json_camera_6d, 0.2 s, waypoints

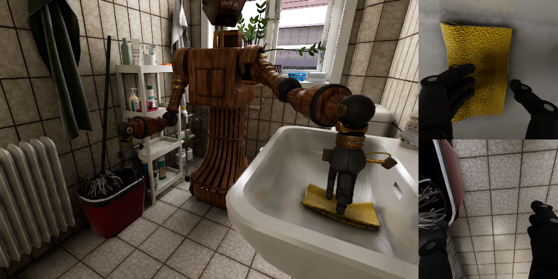R -412 170 1074, -1 94 34, 88 17 -45, 126, tips 0 -75 145, 23 74 147, 0 74 147, -23 74 147. L 342 159 537, -3 98 20, -50 16 -85, 56, tips 0 44 145, 23 -29 147, 0 -29 147, -23 -29 147. Camera 1011, 1 -94 -34
{"right": {"position": [-0.412, 0.170, 1.074], "rotation": [0.482, -0.297, 0.825, 0.876, 0.171, -0.450], "gripper": 0.126, "thumb": [0.000, -0.075, 0.145], "index": [0.023, 0.074, 0.147], "middle": [0.000, 0.074, 0.147], "ring": [-0.023, 0.074, 0.147]}, "left": {"position": [0.342, 0.159, 0.537], "rotation": [0.867, 0.122, -0.482, -0.497, 0.155, -0.854], "gripper": 0.056, "thumb": [0.000, 0.044, 0.145], "index": [0.023, -0.029, 0.147], "middle": [0.000, -0.029, 0.147], "ring": [-0.023, -0.029, 0.147]}}

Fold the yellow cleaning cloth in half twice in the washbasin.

{"right": {"position": [-0.412, 0.170, 1.074], "rotation": [0.482, -0.296, 0.825, 0.876, 0.171, -0.450], "gripper": 0.126, "thumb": [0.000, -0.075, 0.145], "index": [0.023, 0.074, 0.147], "middle": [0.000, 0.074, 0.147], "ring": [-0.023, 0.074, 0.147]}, "left": {"position": [0.341, 0.134, 0.529], "rotation": [0.845, 0.131, -0.519, -0.535, 0.155, -0.831], "gripper": 0.056, "thumb": [0.000, 0.045, 0.145], "index": [0.023, -0.030, 0.147], "middle": [0.000, -0.029, 0.146], "ring": [-0.023, -0.029, 0.147]}}
